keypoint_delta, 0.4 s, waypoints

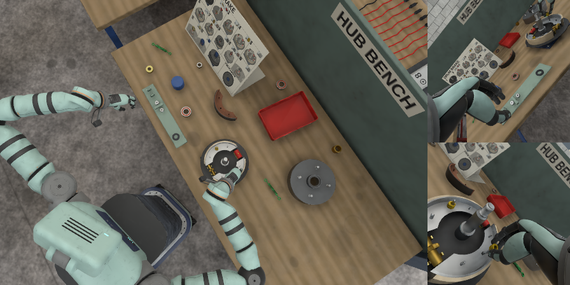R 77 1137 85, 6 100 5, 74 -7 67, 8, tips 13 29 104, 20 50 106, 5 50 105. L -344 1043 344, 0 100 0, -90 0 -44, 21, tips 13 -23 104, 21 -56 105, 5 -57 105. Base. Camera 1235, 0 98 19, 100 0 0

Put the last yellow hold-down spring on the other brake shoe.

R499520499508500506496500495t501510497i499494498m500496498 L500500500496500498505500502t500500500i500500500m500501500 B500500500
